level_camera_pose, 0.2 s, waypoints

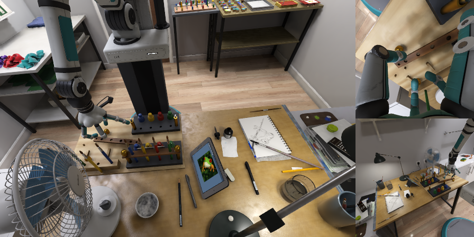R -384 579 441, 0 100 0, -4 0 -100, 54, tips 0 -41 143, 112 -37 129, 19 26 133, -19 26 134, -112 -37 129. Base. Camera 668, -5 76 65, 100 7 0
R404645360500600500496500400054t500500500i500500500m500500500r500500500l500500500 B500500500

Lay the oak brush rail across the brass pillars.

R408646359500600500491500400045t500511489m499499499r502498499
